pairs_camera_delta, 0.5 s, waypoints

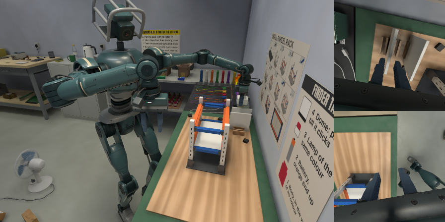R -49 59 646, 3 89 45, -100 -1 9, 41. L 457 -48 1159, 2 89 45, -31 43 -85, 21. Base. Camera 645, -3 -89 -45

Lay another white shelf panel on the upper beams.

R: position x=+0 y=+0 z=+0 grip=+1 | L: position x=+1 y=+36 z=+19 rotation rx=+0.0 ry=+0.0 rz=-0.1 | base forward=+0 left=+0 turn_left=+0.0
